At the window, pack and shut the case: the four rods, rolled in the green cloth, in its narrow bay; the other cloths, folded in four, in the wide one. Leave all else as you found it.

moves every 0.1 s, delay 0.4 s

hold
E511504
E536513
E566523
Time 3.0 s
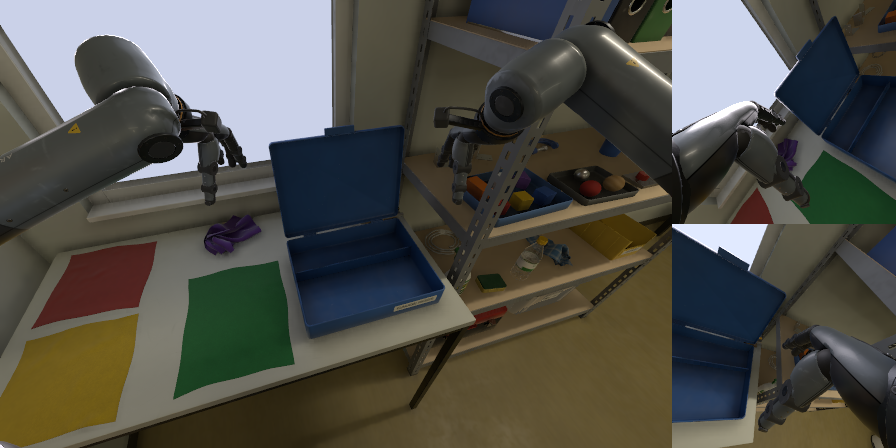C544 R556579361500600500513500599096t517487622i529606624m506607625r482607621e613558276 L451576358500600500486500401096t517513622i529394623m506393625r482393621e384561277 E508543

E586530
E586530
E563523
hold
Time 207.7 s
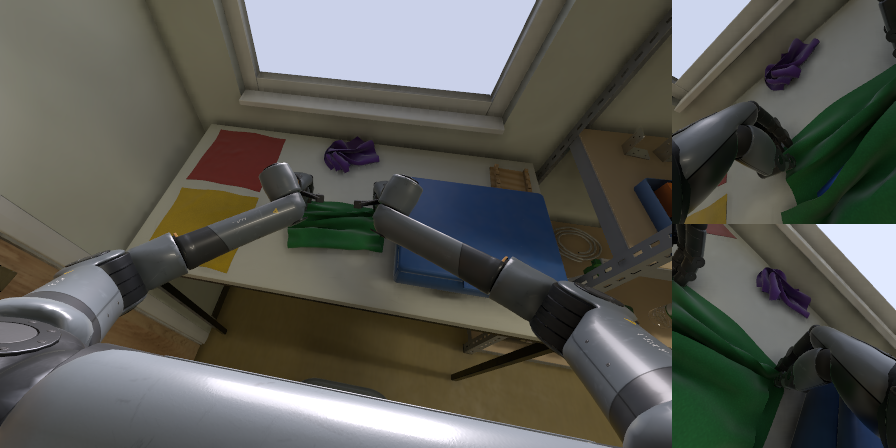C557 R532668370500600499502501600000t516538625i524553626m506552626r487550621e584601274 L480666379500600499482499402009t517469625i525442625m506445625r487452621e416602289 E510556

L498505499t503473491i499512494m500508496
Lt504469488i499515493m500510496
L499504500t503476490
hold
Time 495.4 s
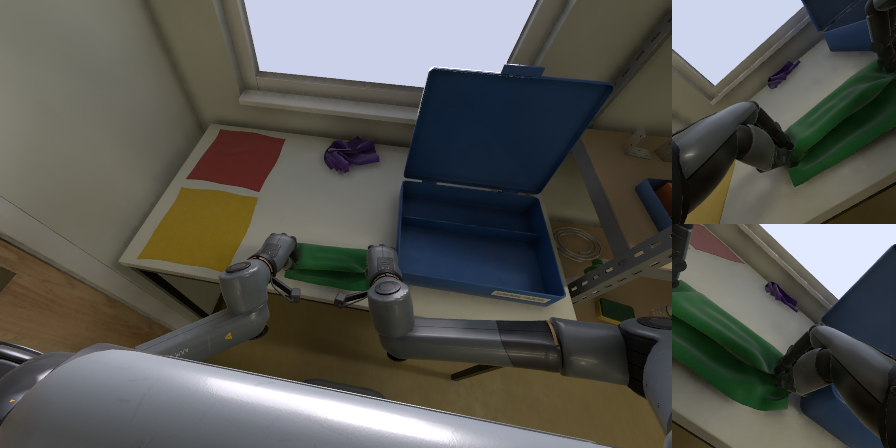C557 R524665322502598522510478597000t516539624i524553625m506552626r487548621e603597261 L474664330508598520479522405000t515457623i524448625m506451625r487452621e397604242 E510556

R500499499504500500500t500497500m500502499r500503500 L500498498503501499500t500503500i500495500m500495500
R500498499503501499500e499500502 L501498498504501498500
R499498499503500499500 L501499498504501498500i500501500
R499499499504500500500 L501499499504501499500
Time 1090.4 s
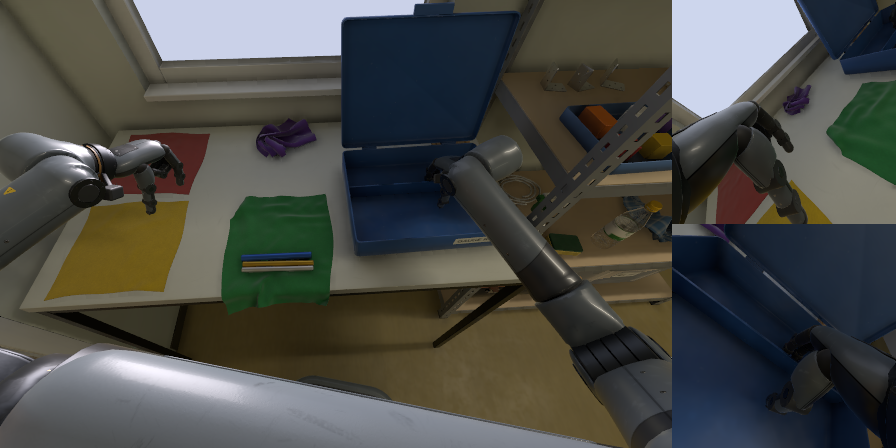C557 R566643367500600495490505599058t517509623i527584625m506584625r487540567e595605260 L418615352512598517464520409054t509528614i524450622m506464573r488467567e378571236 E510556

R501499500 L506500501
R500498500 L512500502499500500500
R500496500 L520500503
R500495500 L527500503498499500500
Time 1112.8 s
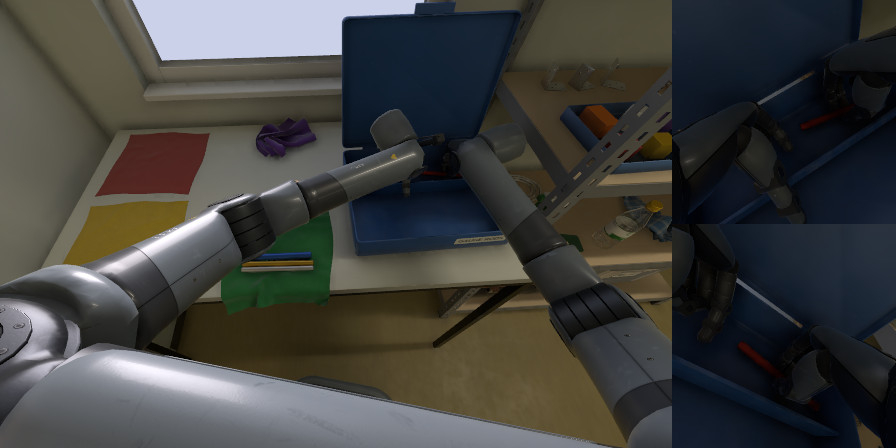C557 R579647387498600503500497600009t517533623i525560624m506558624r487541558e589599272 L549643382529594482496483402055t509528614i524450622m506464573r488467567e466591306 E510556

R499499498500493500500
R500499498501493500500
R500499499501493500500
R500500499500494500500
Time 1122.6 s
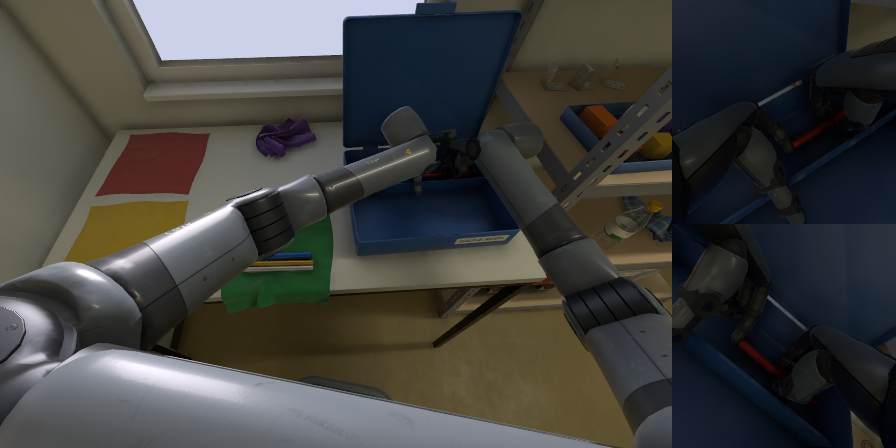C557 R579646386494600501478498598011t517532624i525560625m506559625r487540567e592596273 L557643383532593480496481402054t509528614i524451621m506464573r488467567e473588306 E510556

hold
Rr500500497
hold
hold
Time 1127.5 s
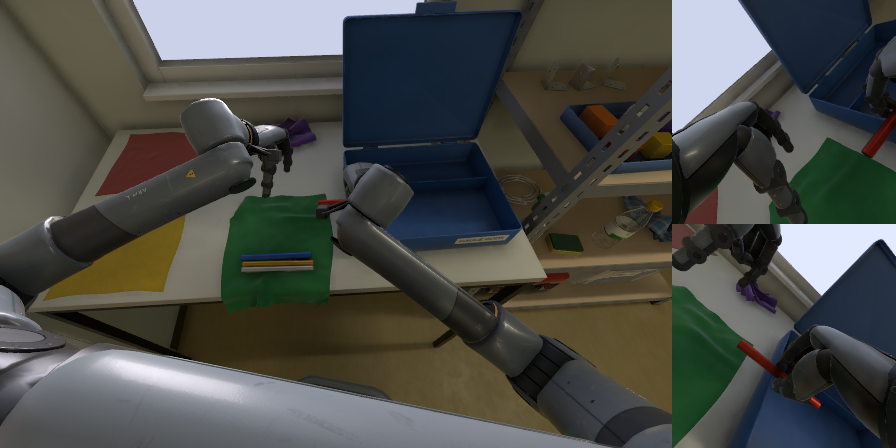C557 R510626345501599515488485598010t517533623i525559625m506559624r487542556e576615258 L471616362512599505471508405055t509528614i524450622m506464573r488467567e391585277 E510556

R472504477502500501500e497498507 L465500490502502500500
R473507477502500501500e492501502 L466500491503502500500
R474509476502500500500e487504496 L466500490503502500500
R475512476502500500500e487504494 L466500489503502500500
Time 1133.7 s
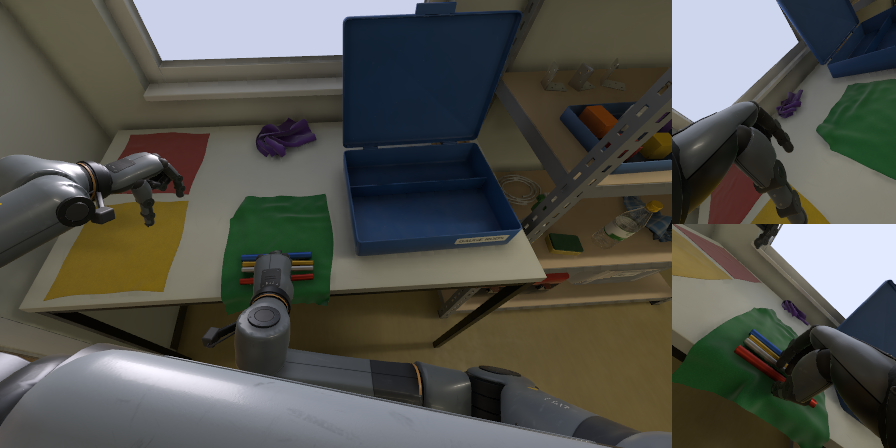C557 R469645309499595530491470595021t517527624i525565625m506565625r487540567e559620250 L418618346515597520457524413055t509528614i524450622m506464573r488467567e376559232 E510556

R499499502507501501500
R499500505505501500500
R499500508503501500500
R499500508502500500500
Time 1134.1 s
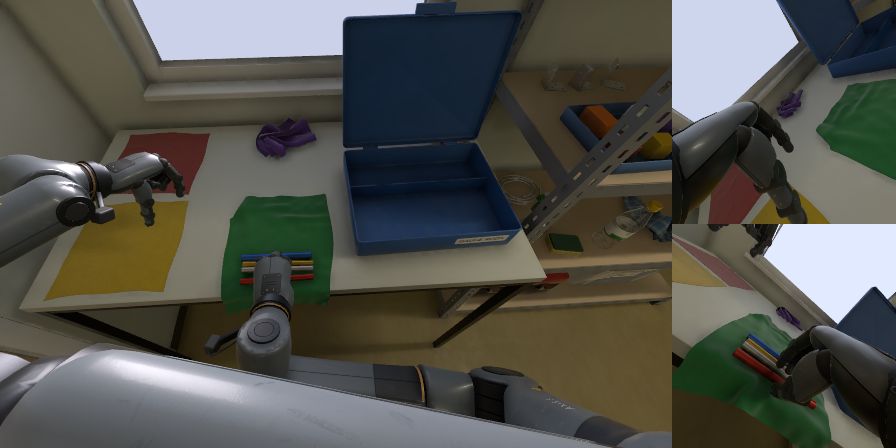C557 R469645309497593537492463592022t517526624i525565625m506565625r487540567e560620250 L418618346515597520457524413055t509528614i524450622m506464573r488467567e376559232 E510556

R500500507
hold
R500500501
hold
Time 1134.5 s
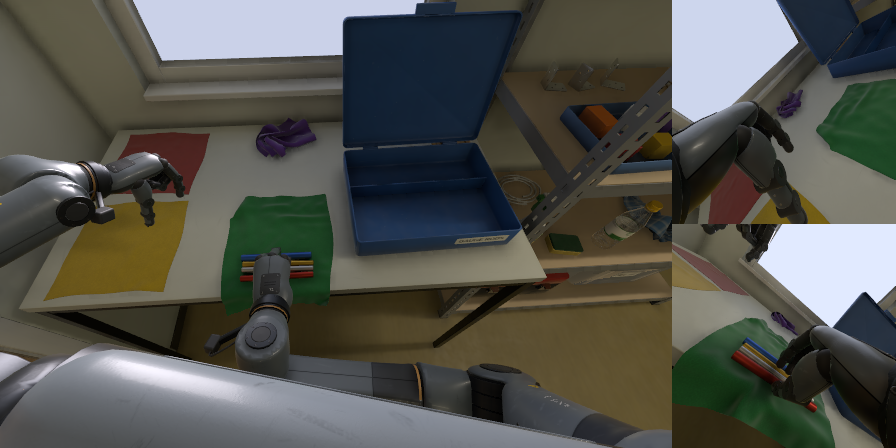C557 R468644312497590545494455589019t517529623i525565625m506565625r487540567e560620251 L418618346515597520457524413055t509528614i524450622m506464573r488467567e376559232 E510556

hold
R500499500
R500494498
R501488497
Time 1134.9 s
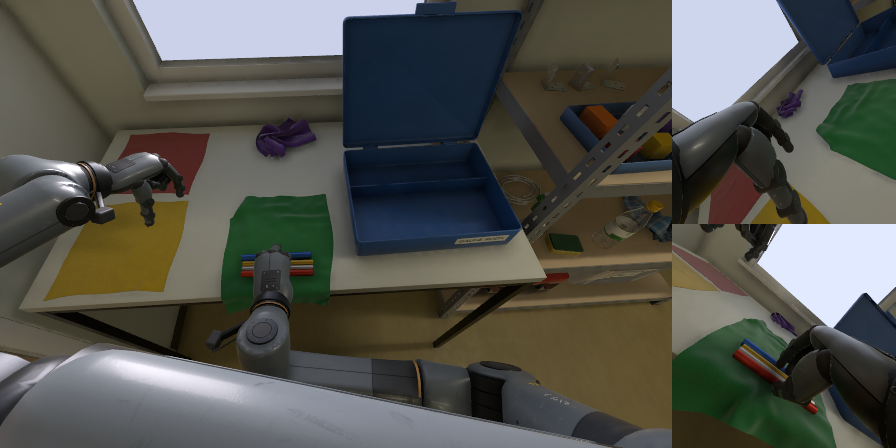C557 R468644313497589545494455589019t517529623i525565625m506565625r487540567e560620252 L418618346515597520457524413055t509528614i524450622m506464573r488467567e376559232 E510556

R504481498
R508476500499499500500
R519476504497498500500
R529479508496497500500
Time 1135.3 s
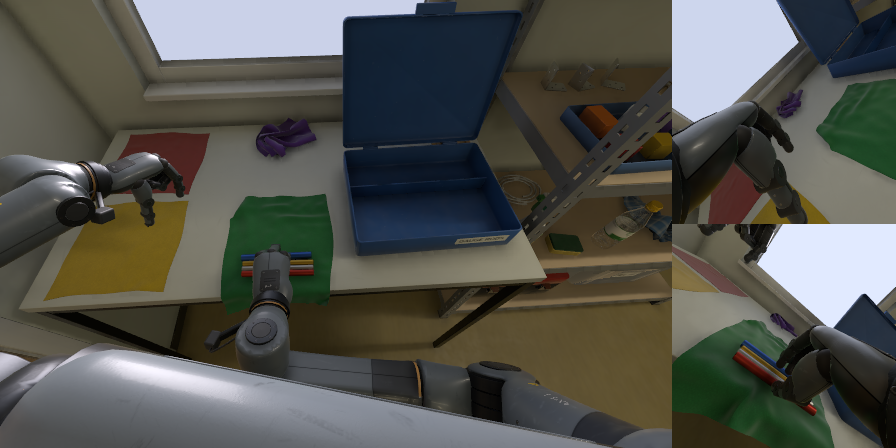C557 R468643312497589545494455589019t517529623i525565625m506565625r487540567e560620252 L418618346515597520457524413055t509528614i524450622m506464573r488467567e376559232 E510556

R535483510496496500500e533495501
R537486509496496500500e536493501
R538487507496495499500
R537488505495495499500
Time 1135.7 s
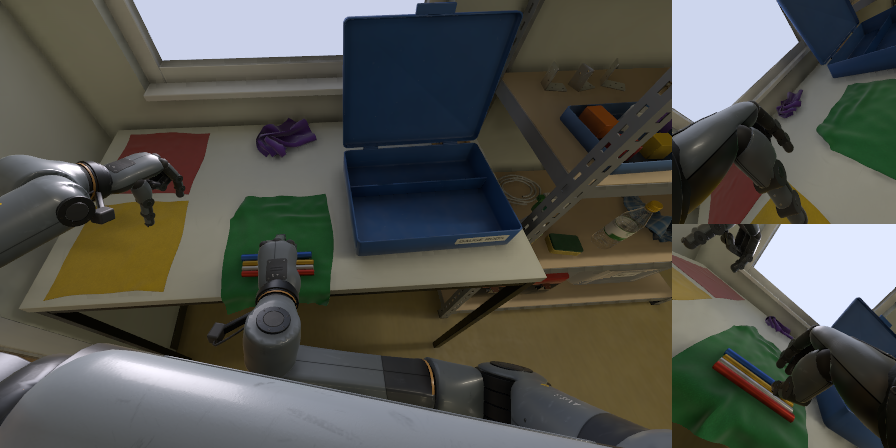C557 R474633313496591542492458590019t517529623i525565625m506565625r487540567e563620252 L418618346515597520457524413055t509528614i524450622m506464573r488467567e376559232 E510556

R534490503496495499500
R530492502496495499500
R523494502497496499500e524489497
R516497502498498499500e518491499
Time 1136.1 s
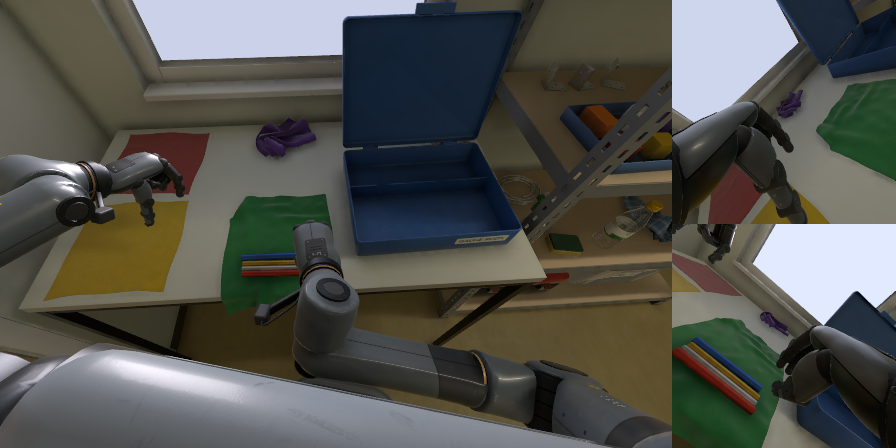C557 R490627316494593536485464592019t517529623i525565625m506565625r487540567e578617251 L418618346515597520457524413055t509528614i524450622m506464573r488467567e376559232 E510556

R508499501499499500500e509496499
hold
hold
hold
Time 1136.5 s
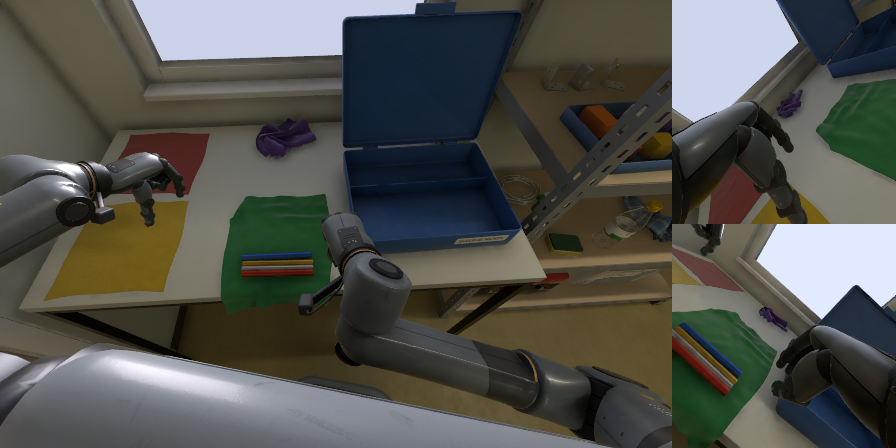C557 R501624317492595530478469592019t517529623i525565625m506565625r487540567e590613249 L418618346515597520457524413055t509528614i524450622m506464573r488467567e376559232 E510556

Li500498501
Lt502497502i501484505m500498512r500500506
Lt504491505i503464506m500482537r500493528
Lt506487507i504459503m500456549r498470549
Lt506488506i504462498m500439538r495437547
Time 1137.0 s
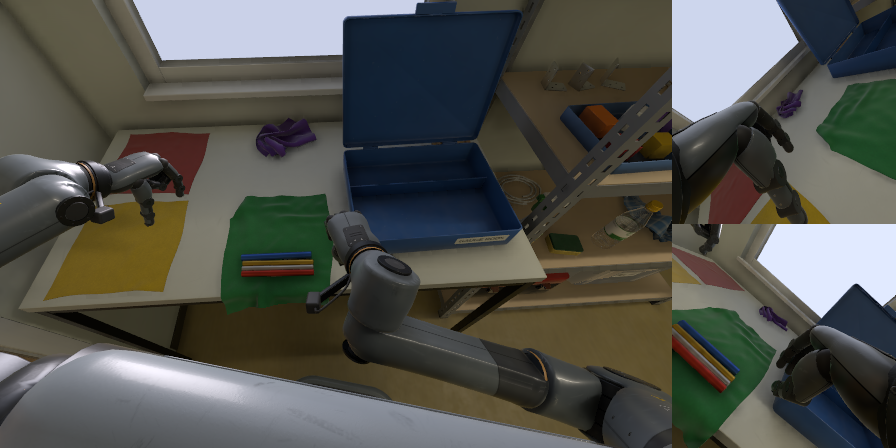C557 R503624317492595530478469593019t517529623i525565625m506565625r487540567e593611248 L418617346515597520457524413055t509528614i524450622m506464573r488467567e376559232 E510556

Lt504492504i503475496r494432526
hold
Lm500484499
Lm500490499
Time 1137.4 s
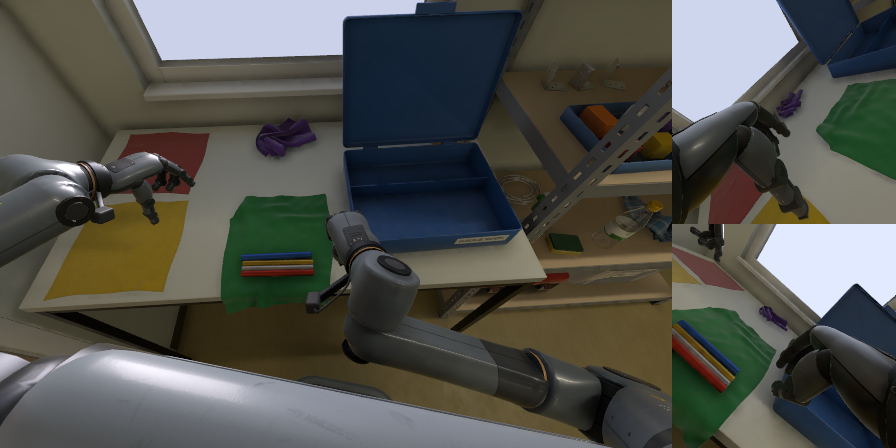C557 R503624317492595530478469593019t517529623i525565625m506565625r487540567e593611248 L418618346515597520457524413077t514519619i527413628m506438617r487453607e376559232 E510556

Rt500499501i500502501 Lr500498499
Rt500490502i501512502m500507501r500499505
Rt500476502i502523502m500520503r500503526
Rt500467500i503534499m500532502r498529550
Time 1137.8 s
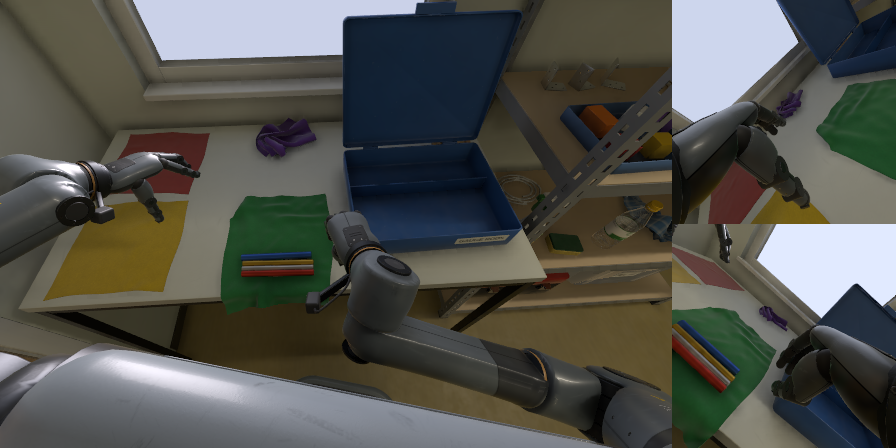C557 R503624317492595530478469593019t517529623i525565625m506565625r487540567e593611248 L418617346515597520457524413096t517513622i529396624m506397625r482394622e376559232 E510556

Rt500468497i503530497m500533499r496557549
Rt500479496m500523497r495558529
Rm500513497r496542505
Rm500505499r498517498
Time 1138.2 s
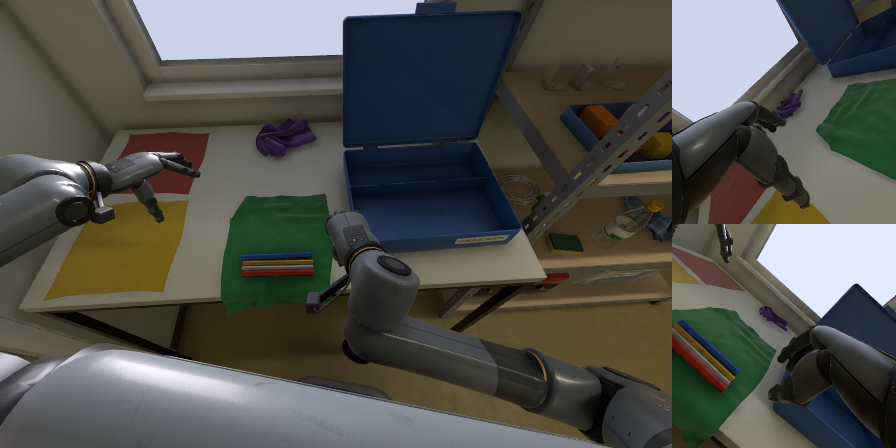C557 R503624317492595530478469593048t517514626i527582627m506577627r487539582e593611248 L418618346515597520457524413096t517513622i529396624m506393625r482393621e376559232 E510556

Rr499509498
B497500505
B487500518
B475499538
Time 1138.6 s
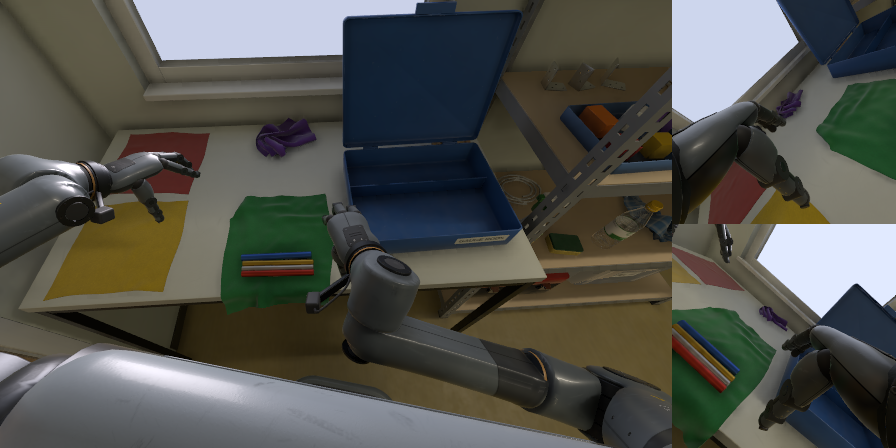C557 R503624317492595530478469593096t517488622i529604624m506606625r483601622e593611248 L418618346515597520457524413096t517513622i529396624m506393625r482393621e376559232 E510556

L498498495 B465498554
R497497495 L496498494 B460498562
B461498558
B467498549
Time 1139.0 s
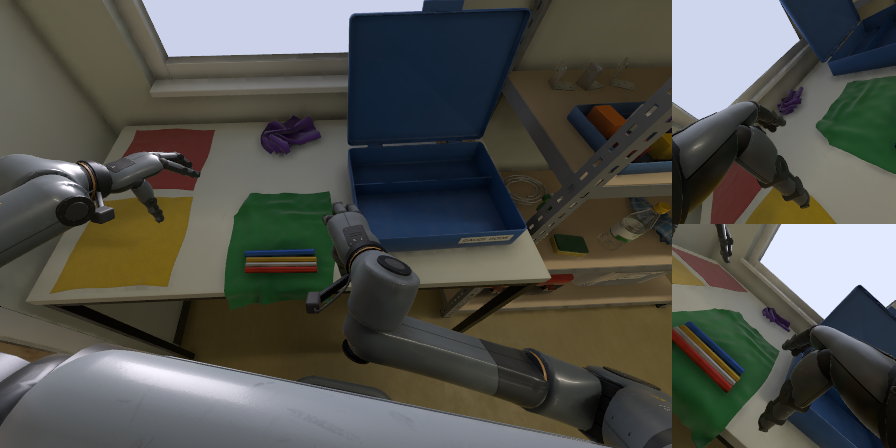C557 R502625316492595529478470593096t517487622i529604624m506607625r482607621e593611247 L418618346515597519457524413096t517513622i529396624m506393625r482393621e376559233 E510556

R503501503 L503500503 B478499532
B491500511
R502502503 L503501504
hold
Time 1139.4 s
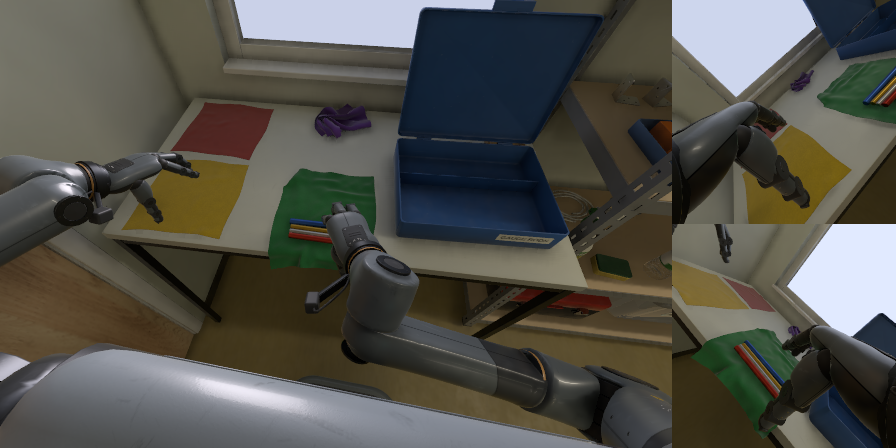C556 R503624317492595530478469592096t517487622i529604624m506607625r482607621e594612249 L418617346515597520458525413096t517513622i529396624m506393625r482393621e377559237 E510556

hold
R500499498
hold
hold
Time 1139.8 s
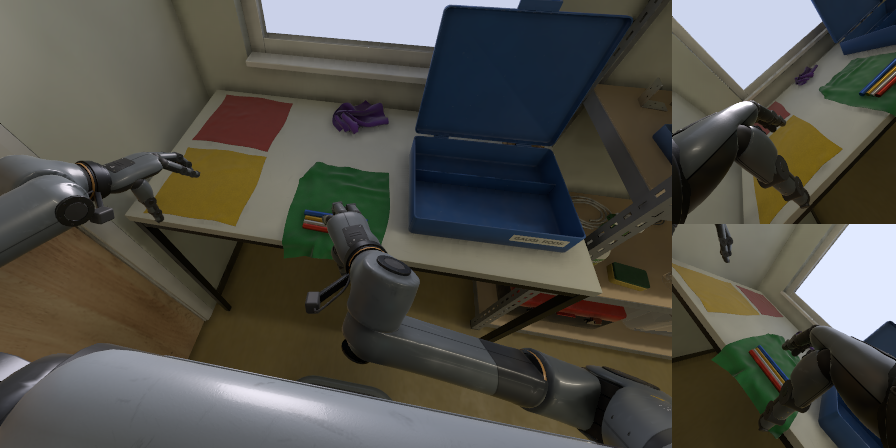C557 R503624317492595530478469593096t517487622i529604624m506607625r482607621e593611248 L418617346515597520457525413096t517513622i529396624m506393625r482393621e376559231 E510556

hold
R501501499501501500500t500503501i500497501m500497500r500496500 L504501498501499500500t500497501i500502501m500503500r500504500
R502501497502502500500t500508502i499492501m500491500r501491500 L508502495503498500500t500492502i499508501m500509500r501510500
R504502495503503501500t500511502i499489501m500488500r501488500 L514503491504498499500t500488501i499511500m500512500r501513500
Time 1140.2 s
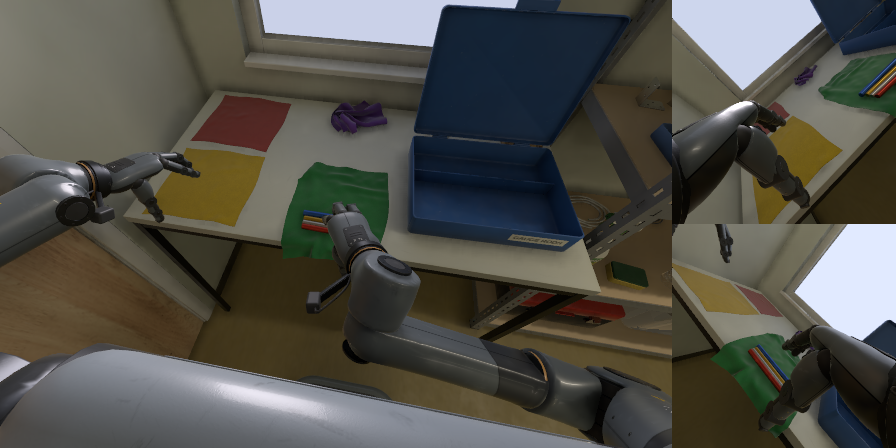C557 R503624317492595530478469592096t517487622i529604624m506607625r482607621e593611249 L418617346515597520457525413096t517513622i529396624m506393625r482393621e376559232 E510556

R505504495505504501500t500511501i499490500m500488500r501488500 L519503489506497498500t500489501i499511500m500512500r501512500
R506506495506504501500t500511500i500495498m500488500r501488500 L523505488507496498500t500488500i499509499m500512500r501513500
R506507494506505501500t500509500i500495499m500488500r501488500 L526507487508496498500t500488500i499510500m500512500r501511500
R506507494507505501500t500509499i499492499m500495500r500495500 L527509486508496499500t500497500i500501500m500501500r500505500
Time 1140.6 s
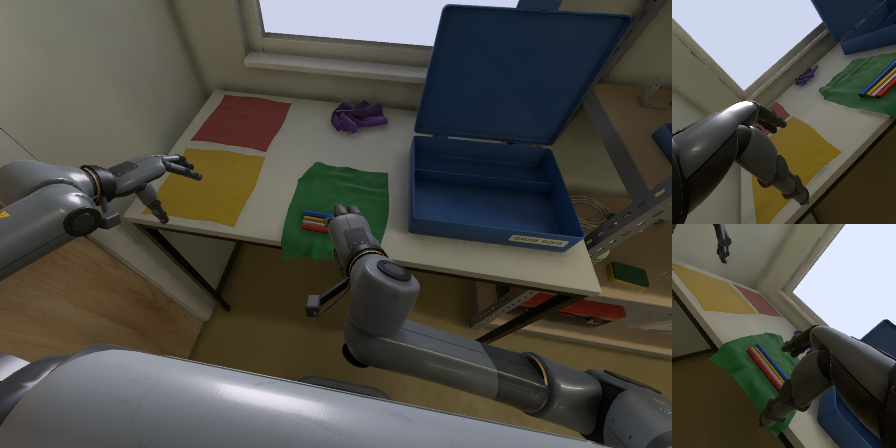C557 R503624317493594532480467592091t517492623i528598626m506601625r483601621e593612247 L420618345515596523459527413091t517508623i528402625m506399625r483400621e376561230 E510556

R507508495507505501500t500503500i500496500m500495500r500496500 L528509486508496498500t500493500i500504500m500501500r500503500
R507508496507505501500t500503500i500496500 L528510487508496498500t500498500m500503500
R507509496507505500500i500499500m500498500 L527510488508497498500t500499500i500501500m500502500
R507510496507505500500t500506500i500497500m500498500 L526511488508497498500t500495500i500503500m500504500r500501500
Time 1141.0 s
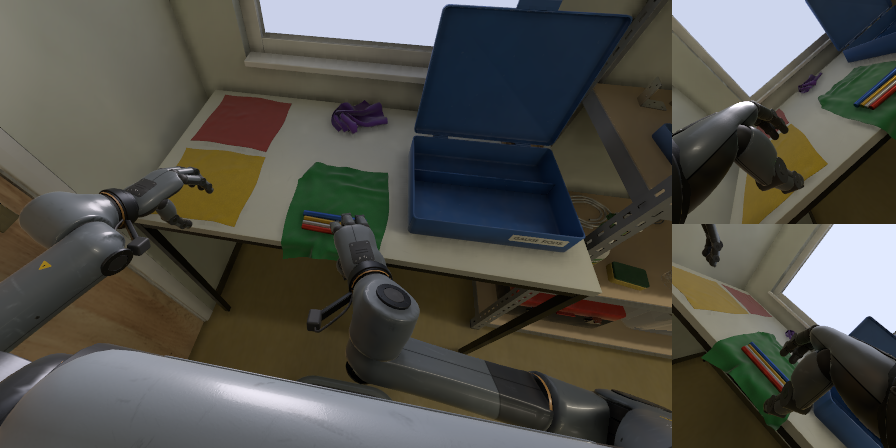C557 R506627314493591540487459590066t517505624i527589625m506586625r484586621e594613242 L430621340516593533465537414063t517493624i527415625m506414625r484415621e383576220 E510556

R506510497507505500500t500499500i500501500m500499500 L525513487508497498500t500501500i500501500m500501500
R506510498507504500500t500503500i500498500m500498500 L526513487508497498500t500496500i500503500
R506511498507504500500t500499500i500499500m500501500 L525514488508498498500t500501500i500499500m500501500
R506512498508504500500i500499500m500501500 L525515489508498498500i500499500
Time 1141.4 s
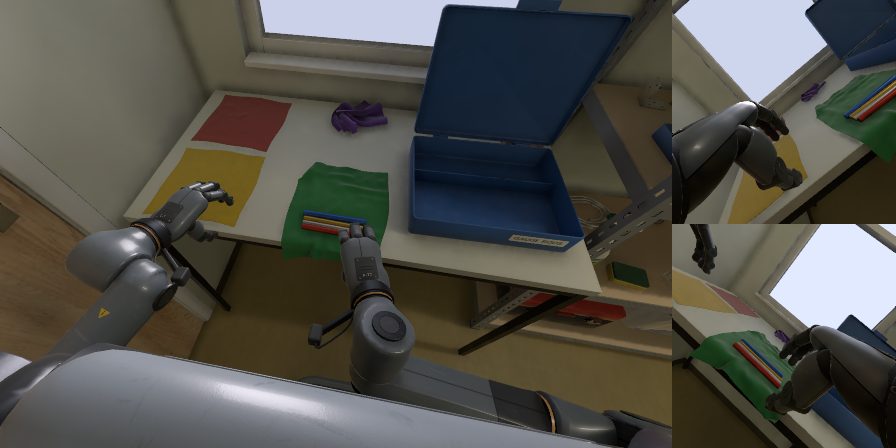C557 R508630313496587549493451587058t517509624i527584625m506584625r484584621e595613236 L441624335516588544471547417059t517491624i527416625m506415625r484416621e399594209 E510556

R506513499508504500500m500501500 L524516489508498497500i500499500
R506514499507504500500 L524517489508499497500
R506514500507504500500 L523518490508499498500
R505514501508503500500e499501502 L523519490508498498500
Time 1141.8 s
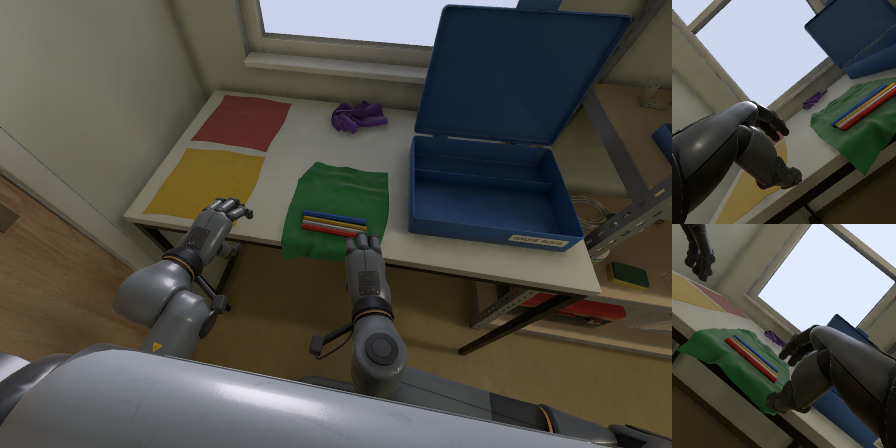C557 R511634312500580560499440580055t517511624i527582625m506583625r484583621e596613232 L453630330516581556476559423055t517489624i527417625m506416625r484417621e419602199 E510556

R506515501508503500500e498501504 L522519491507499498500
R506514502507503500500 L520518492506499498500
R504512501505503499500 L516516493505499498500
R502509501504502499500 L512513495504500498500
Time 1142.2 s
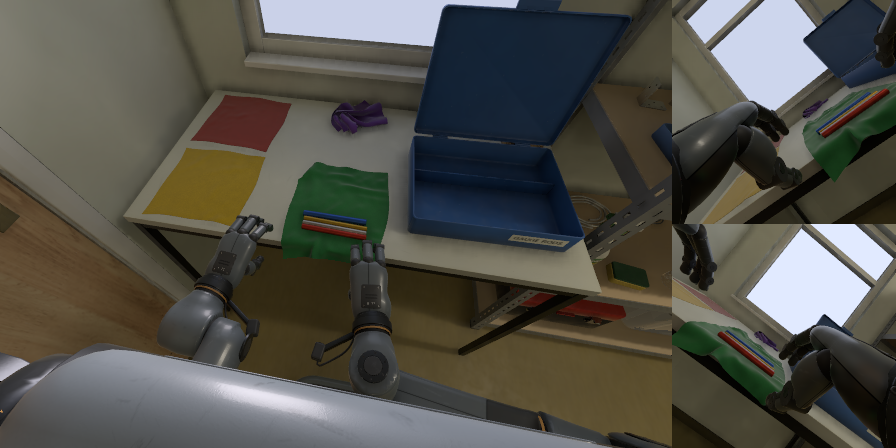C557 R514640312504573568504431573056t517510624i527582625m506583625r484583621e595614230 L463637326517573566481569430056t517490624i527417625m506417625r484417621e436603192 E510556

R502506501503501500500 L508509497503500499500
R501503501 L504504498
hold
L500500500
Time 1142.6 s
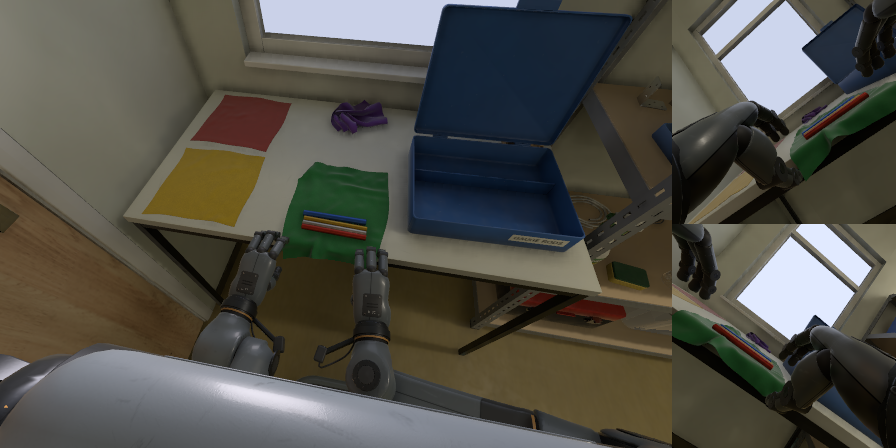C557 R516645313508566575507425565056t517510624i527582625m506583625r484583621e594614231 L471644322518566573484575436056t517490624i527417625m506417625r484417621e447602190 E510556

hold
hold
hold
R501501499501500499500t500497500i500503500m500503500r500503500 L500501500502500499500t500503500i500497500m500497500r500497500
R502503499503500499500 L499503500504500499500
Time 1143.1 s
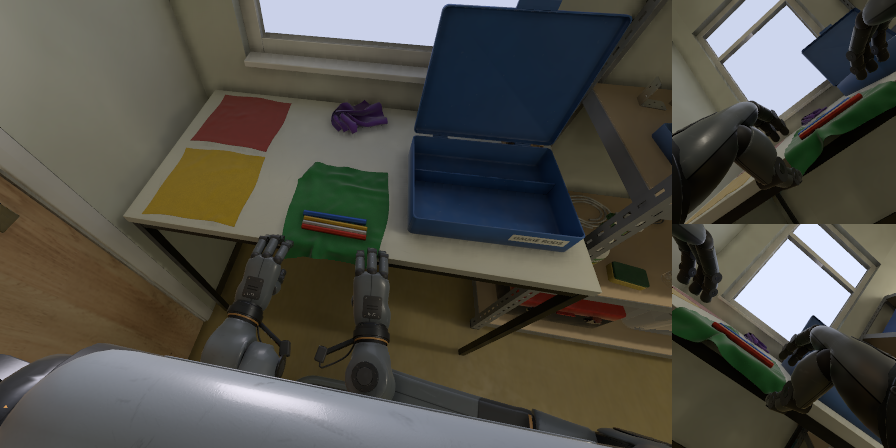C557 R517646313508564576507423564056t517510624i527582625m506583625r484583621e594615231 L472646322518564574484576437056t517490624i527417625m506417625r484417621e449602190 E510556

R502505500506500499500i500503500 L498505500506501499500
R502506500508500499500 L498506500507501498500
R502507500509500499500 L498507501509500497500
R503508500510500499500 L499507502510500497500e492508510
R503509500511500499500 L499508502511500497500e487510513
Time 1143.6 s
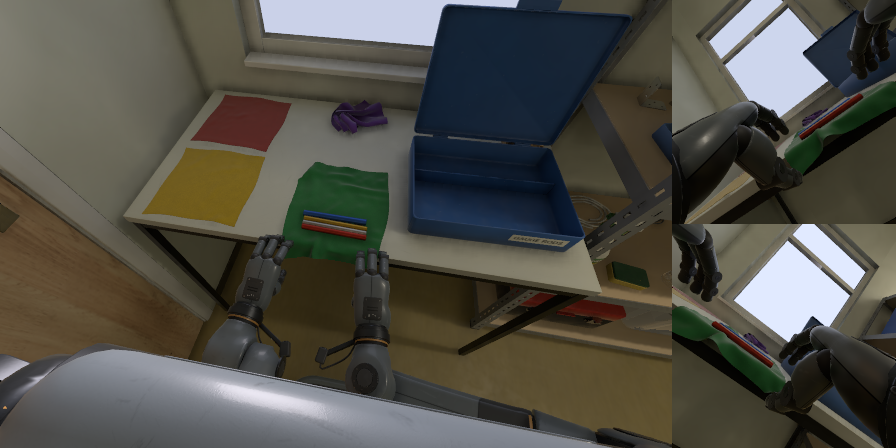C557 R517647313508563578506422562059t517509624i527584625m506585625r484585621e594615231 L472646322519562576485578440060t517491624i527415625m506415625r484415621e448603191 E510556

R502509501511500499500 L499509502511500498500e484511515
R500508503511500499500 L500509503510500498500e484512517
R501508505510500499500 L501508505510500497500e485512519
R501508505509500499500 L501508506510500497500e488512520
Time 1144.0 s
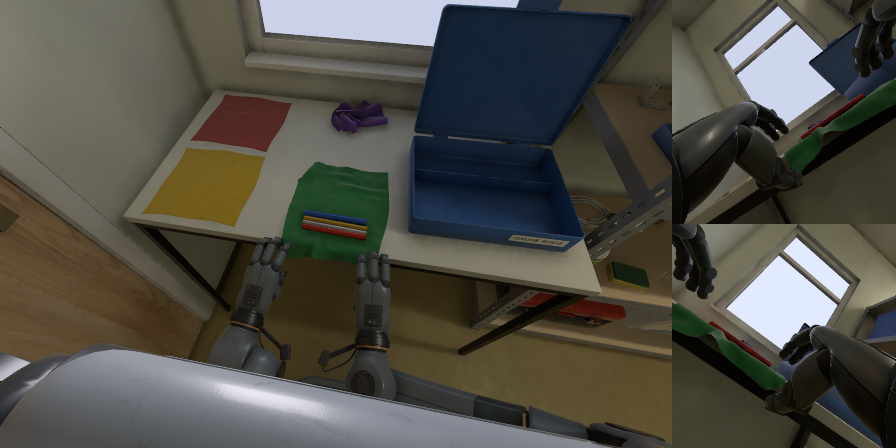C557 R518650313509551585505414551061t517508624i527586625m506586625r484586621e592615233 L472649322521551583488586450062t517492624i527414625m506414625r484414621e445606194 E510556

R502507505508500499500 L501507506509500498500e491511519
R501505505506500499500 L501505504506500499500e493507515
R501503504504500500500 L500503503504500499500e494504511
R500501501503500500500 Le496502506
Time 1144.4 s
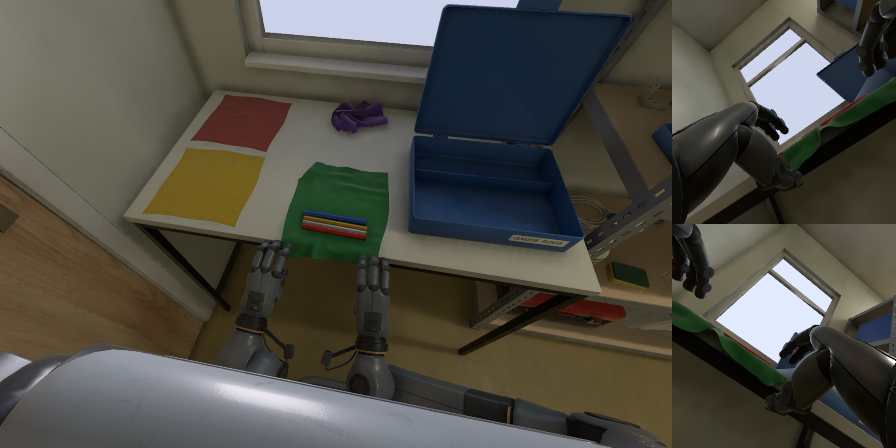C557 R519653314510536593504407536061t517508624i527586625m506586625r484586621e588617236 L472652324523536590492593465062t517492624i527414625m506414625r484414621e439611201 E510556

R500500500
L501500500
hold
hold
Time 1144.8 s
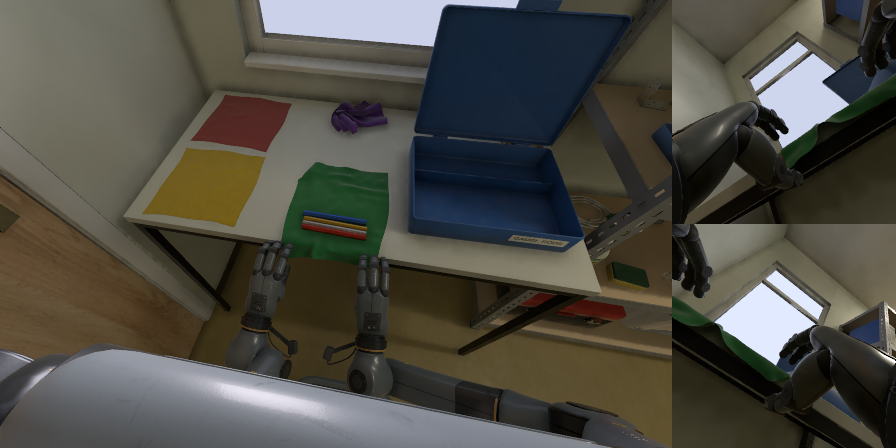C557 R519655316510527596503404527061t517508624i527586625m506586625r484586621e584618239 L472654326524526594494597475062t517492624i527414625m506414625r484414621e435614208 E510556

R500500501 L500500501
R500500503 L500500502e495501503
R501500504 L501500504e493502505
R501500505499500500500 L501500505500500501500e494502505
R501500506 L501500506e495501505
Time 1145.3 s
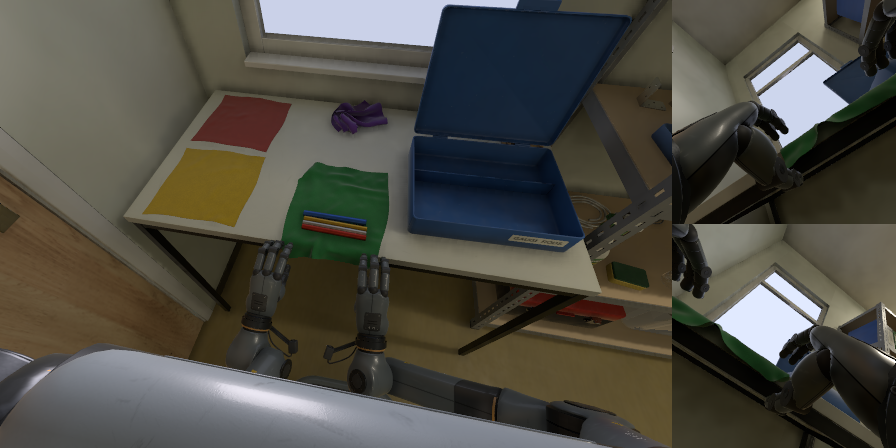C557 R519655317510526596503403526061t517508624i527586625m506586625r484586621e584618239 L472654326524526594494597475062t517492624i527414625m506414625r484414621e435615208 E510556

R501500506 L501499506e496501505
R501500506 L501500506e496502505
R500499505 L501500505e496502505
R500499505 L501499505e496501505
